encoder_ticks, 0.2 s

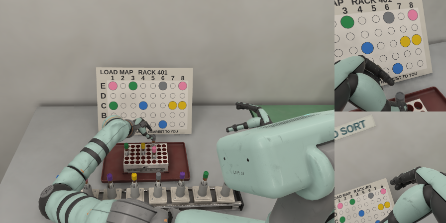R joints 49 15 -29 137 45 -106 136, 412 46 392, 30 88 -37, 95 -26 16, 81, tips 13 -10 103, 18 89 104, 3 90 105. L joints 25 56 -17 92 78 -52 63, 566 318 135, 21 -63 -75, -95 -31 -1, 20, tips 12 -17 104, 13 -62 106, 5 -36 58. Torso joints 325. Camera -219 154 883, 78 10 -62, 17 -98 5
2611,2217,1713,3601,2563,848,3593,81,13,-10,103,18,89,104,3,90,105,2331,2682,1858,3098,2934,1461,2760,20,12,-17,104,13,-62,106,5,-36,58,325

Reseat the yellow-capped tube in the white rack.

2611,2216,1712,3601,2563,847,3594,81,13,-10,103,18,89,104,3,90,105,2271,2725,1886,3146,2962,1471,2751,22,13,-15,104,13,-63,106,5,-36,62,325
